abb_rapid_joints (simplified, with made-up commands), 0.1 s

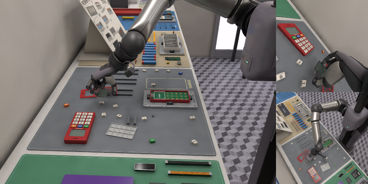R joints 114 10 54 88 73 53 -91, 575 53 44, 3 -1 -100, 100 0 3, 18, tips 14 18 91, 14 60 92, 5 37 55, -8 34 50. Torso joints 726. Base. Camera 417 764 473, 5 -86 -50, -100 -6 -1
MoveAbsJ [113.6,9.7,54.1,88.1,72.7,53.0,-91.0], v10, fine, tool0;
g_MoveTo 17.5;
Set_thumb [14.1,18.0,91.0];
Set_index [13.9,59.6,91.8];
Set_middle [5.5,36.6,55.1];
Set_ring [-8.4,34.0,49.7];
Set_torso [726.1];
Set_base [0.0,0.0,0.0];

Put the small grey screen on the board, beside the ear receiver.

MoveAbsJ [119.9,16.0,53.2,110.9,64.1,58.9,-74.8], v1000, fine, tool0;
g_MoveTo 2.7;
Set_thumb [14.1,22.5,89.7];
Set_index [14.5,54.7,90.0];
Set_middle [5.5,37.1,54.6];
Set_ring [-8.3,35.0,48.8];
